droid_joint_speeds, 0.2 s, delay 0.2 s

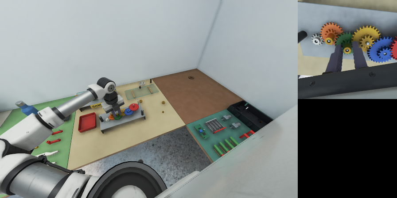R joints -57 94 88 118 85 90 104, 669 -18 84, 0 0 -100, 25 -97 0, 22. Torso joints 560. Base. Camera 243 -35 594, 64 -31 -71, -43 -90 0

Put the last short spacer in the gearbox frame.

[0.37, 0.20, -0.21, 0.01, -0.27, 0.09, -0.42, 0.73, -0.006, 0.000, 0.000, 0.00]
